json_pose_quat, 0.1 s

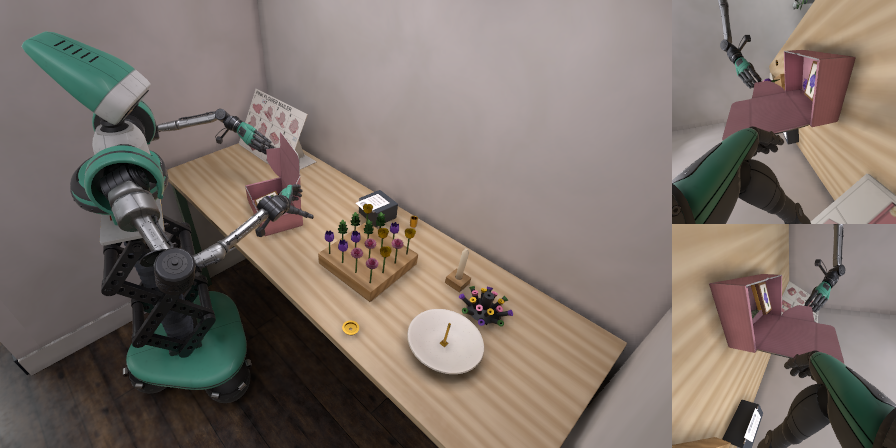R 530 -198 181, 81 10 -57, -9 99 5, 96, tips 15 -12 123, 21 106 124, 3 102 126, -13 107 121, -28 104 102. L 523 276 179, 82 -7 -57, 5 100 -4, 96, tips 15 13 123, 22 -106 124, 4 -102 126, -13 -107 122, -28 -104 102. Base. Camera 212 -1274 1026, 29 71 -64, 92 -38 -1
{"right": {"position": [0.530, -0.198, 0.181], "rotation": [0.460, -0.028, 0.886, 0.044], "gripper": 0.096, "thumb": [0.015, -0.012, 0.123], "index": [0.021, 0.106, 0.124], "middle": [0.003, 0.102, 0.126], "ring": [-0.013, 0.107, 0.121], "little": [-0.028, 0.104, 0.102]}, "left": {"position": [0.523, 0.276, 0.179], "rotation": [0.463, 0.014, 0.886, -0.030], "gripper": 0.096, "thumb": [0.015, 0.013, 0.123], "index": [0.022, -0.106, 0.124], "middle": [0.004, -0.102, 0.126], "ring": [-0.013, -0.107, 0.122], "little": [-0.028, -0.104, 0.102]}, "base": [0.000, 0.000, 0.000]}

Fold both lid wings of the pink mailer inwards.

{"right": {"position": [0.515, -0.178, 0.179], "rotation": [0.459, -0.030, 0.887, 0.041], "index": [0.021, 0.105, 0.124], "middle": [0.005, 0.112, 0.124], "little": [-0.028, 0.104, 0.103]}, "left": {"position": [0.509, 0.253, 0.178], "rotation": [0.462, 0.015, 0.886, -0.028], "thumb": [0.015, 0.012, 0.123], "index": [0.021, -0.105, 0.125], "middle": [0.004, -0.111, 0.124], "ring": [-0.013, -0.106, 0.122], "little": [-0.028, -0.104, 0.103]}}
